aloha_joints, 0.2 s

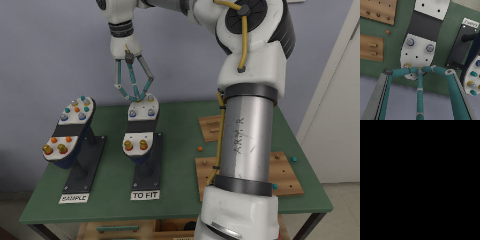R joints 150 17 -123 69 -48 89 144, 662 -25 178, 0 0 -100, 24 97 0, 10, tips 0 -11 198, 10 6 199, -10 6 198. Torso joints 123. Base. Camera 87 -177 590, 74 3 -67, -2 -100 -6
[2.614, 0.291, -2.141, 1.209, -0.838, 1.556, 2.520, 0.06, 0.000, -0.011, 0.198, 0.010, 0.006, 0.199, -0.010, 0.006, 0.198, 0.123, 0.000, 0.000, 0.000]

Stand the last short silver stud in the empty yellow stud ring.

[2.612, 0.292, -2.138, 1.207, -0.839, 1.558, 2.503, 0.00, 0.000, -0.002, 0.195, -0.004, -0.002, 0.193, 0.003, -0.001, 0.193, 0.123, 0.000, 0.000, 0.000]
